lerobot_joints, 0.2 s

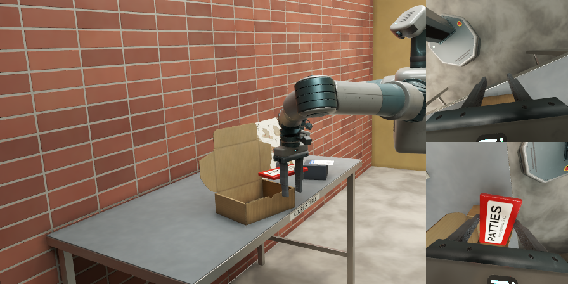R joints 86 22 -94 114 73 -71 36, 541 42 149, 17 28 -94, -86 51 0, 100. L joints 111 62 -124 132 87 -72 41, 442 322 144, 0 0 -100, 45 89 0, 60. Torso joints 728. Base. Camera 37 1721 624, 44 -88 -20, -90 -44 -6
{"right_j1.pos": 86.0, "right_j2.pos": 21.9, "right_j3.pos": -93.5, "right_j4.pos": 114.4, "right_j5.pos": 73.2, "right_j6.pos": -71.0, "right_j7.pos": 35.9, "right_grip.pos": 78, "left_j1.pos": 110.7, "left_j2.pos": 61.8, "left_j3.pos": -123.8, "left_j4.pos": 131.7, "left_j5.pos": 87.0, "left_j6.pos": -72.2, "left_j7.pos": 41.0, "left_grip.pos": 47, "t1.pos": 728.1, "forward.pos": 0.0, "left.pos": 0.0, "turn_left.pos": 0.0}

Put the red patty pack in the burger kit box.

{"right_j1.pos": 85.5, "right_j2.pos": 13.1, "right_j3.pos": -93.3, "right_j4.pos": 101.1, "right_j5.pos": 74.8, "right_j6.pos": -69.1, "right_j7.pos": 29.4, "right_grip.pos": 65, "left_j1.pos": 110.7, "left_j2.pos": 61.9, "left_j3.pos": -123.8, "left_j4.pos": 131.7, "left_j5.pos": 87.1, "left_j6.pos": -72.1, "left_j7.pos": 40.9, "left_grip.pos": 47, "t1.pos": 728.0, "forward.pos": 0.0, "left.pos": 0.1, "turn_left.pos": 0.0}
